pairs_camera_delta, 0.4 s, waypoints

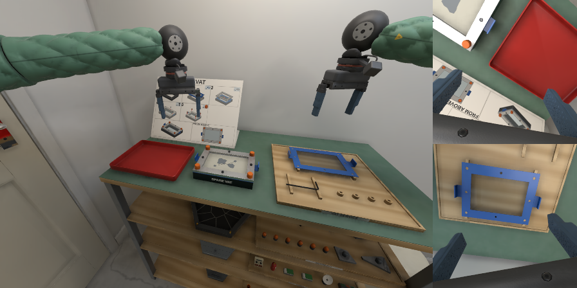R 377 -107 508, 0 86 51, -99 6 -11, 110. L -124 -106 553, 0 86 51, -99 6 -11, 110. Base. Camera 379, 1 -86 -51

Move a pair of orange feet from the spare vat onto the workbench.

R: position x=+11 y=+4 z=+3 rotation rx=-0.1 ry=-0.3 rz=+0.6 | L: position x=+11 y=-1 z=+0 rotation rx=-0.1 ry=-0.4 rz=+0.6 | base forward=+0 left=-43 turn_left=-4.0
